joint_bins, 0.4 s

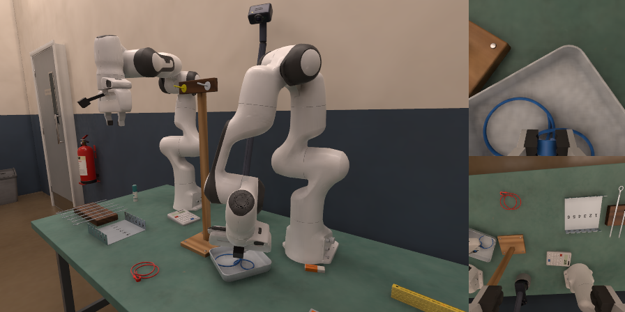R joints 30 -17 -4 114 -1 82 27, 483 -156 482, 0 0 -100, 0 -100 0, 80. L joints -12 6 32 168 54 37 3, 262 225 53, -42 -42 -81, -60 79 -10, 15. Camera 861 780 515, -71 -68 -17, -69 72 -2

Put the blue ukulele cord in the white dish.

128 128 128 128 128 128 128 255 129 143 126 124 129 116 123 0
